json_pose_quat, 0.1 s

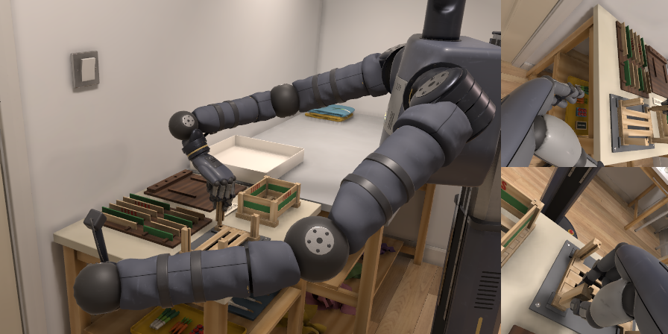R 500 -97 80, 0 0 -100, -92 40 0, 3, tips 16 35 125, 16 61 125, 7 45 63, -10 43 56, -22 42 50. L 567 279 112, -50 -83 -26, -81 33 49, 96, tips 15 12 123, 21 -106 124, 4 -106 125, -13 -107 122, -28 -104 102. Camera 314 1068 609, 9 -94 -34, -99 -11 4
{"right": {"position": [0.500, -0.097, 0.080], "rotation": [0.001, -0.549, 0.836, 0.000], "gripper": 0.003, "thumb": [0.016, 0.035, 0.125], "index": [0.016, 0.061, 0.125], "middle": [0.007, 0.045, 0.063], "ring": [-0.010, 0.043, 0.056], "little": [-0.022, 0.042, 0.050]}, "left": {"position": [0.567, 0.279, 0.112], "rotation": [0.590, 0.558, -0.564, 0.151], "gripper": 0.096, "thumb": [0.015, 0.012, 0.123], "index": [0.021, -0.106, 0.124], "middle": [0.004, -0.106, 0.125], "ring": [-0.013, -0.107, 0.122], "little": [-0.028, -0.104, 0.102]}}

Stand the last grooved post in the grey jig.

{"right": {"position": [0.499, -0.096, 0.079], "rotation": [0.002, -0.553, 0.833, -0.001], "gripper": 0.000, "thumb": [0.017, 0.045, 0.122], "index": [0.017, 0.051, 0.122], "little": [-0.021, 0.041, 0.051]}}
